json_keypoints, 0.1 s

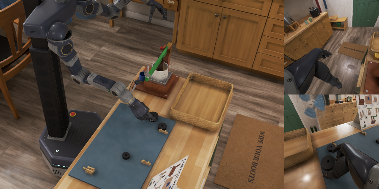R 576 -268 51, 56 36 -74, 55 -84 0, 51, tips 15 1 124, 15 92 125, 6 43 74, -10 40 66, -21 39 60. L 524 349 292, 18 -27 -95, -82 -57 1, 96, tips 15 12 123, 21 -106 124, 4 -106 125, -13 -107 122, -28 -104 102. Base. Camera 695 -1633 1450, -9 73 -68, 99 15 3
{"right": {"points": [508.5, -312.0, 140.7, 556.2, -238.4, 51.4, 595.2, -298.1, 51.4], "thumb": [14.8, 1.4, 124.2], "index": [14.8, 91.9, 125.3], "middle": [6.0, 43.3, 74.3], "ring": [-10.1, 40.1, 66.0], "little": [-21.4, 38.9, 59.6]}, "left": {"points": [502.6, 381.3, 405.2, 475.8, 315.7, 292.3, 571.4, 381.5, 291.1], "thumb": [15.0, 12.0, 123.1], "index": [21.1, -105.6, 124.2], "middle": [4.0, -106.2, 125.3], "ring": [-12.6, -106.9, 121.5], "little": [-28.1, -104.4, 102.2]}, "base": [0.0, 0.0, 0.000]}

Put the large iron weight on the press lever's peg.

{"right": {"points": [514.4, -308.0, 127.2, 562.4, -234.8, 37.8, 601.0, -294.1, 38.0], "thumb": [14.9, 1.5, 124.3], "index": [14.9, 92.1, 125.2], "middle": [5.7, 43.5, 73.8], "ring": [-10.1, 40.1, 65.9], "little": [-21.1, 38.9, 59.1]}, "left": {"points": [502.4, 381.0, 405.4, 475.7, 315.4, 292.4, 571.2, 381.2, 291.2]}}
